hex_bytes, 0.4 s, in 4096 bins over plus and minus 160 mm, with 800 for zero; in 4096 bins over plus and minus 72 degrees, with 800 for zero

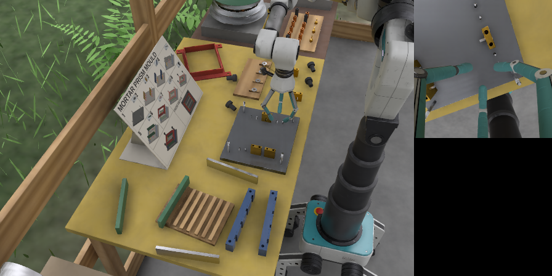R 215 1079 1065, 0 100 1, 95 0 31, 40, tips 0 -26 199, 23 14 200, -23 13 199. Base. Camera 1166, -3 74 67, 100 4 0

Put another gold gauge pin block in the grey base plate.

BD6A0080D80A800BD3C50800800800800800800800800800800800800
